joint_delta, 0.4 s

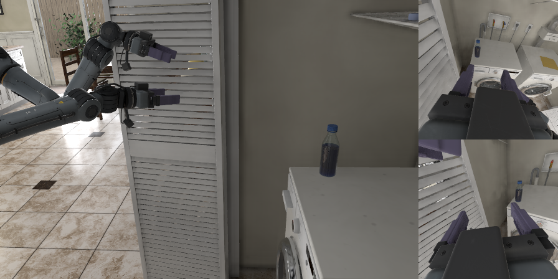R joints 72 17 -74 76 -8 -20 73, 745 94 1207, 77 62 -14, 63 -78 0, 94. L joints 52 -9 -8 92 26 -74 -22, 748 163 1326, 93 -6 -36, -7 -100 0, 60. Torso joints 553. Base. Camera 982 -970 1502, -9 92 -39, 100 8 -4

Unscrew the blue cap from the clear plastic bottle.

R504500504502494497503500 L508502499497500495503500 T456 B500500500
